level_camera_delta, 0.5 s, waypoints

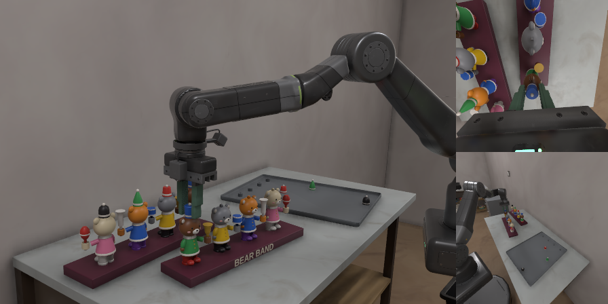R -75 314 879, 0 100 0, 78 0 -63, 28. Base. Camera 458, 0 21 98, 100 -2 0

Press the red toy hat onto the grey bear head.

R500499500500500500505 B500500500
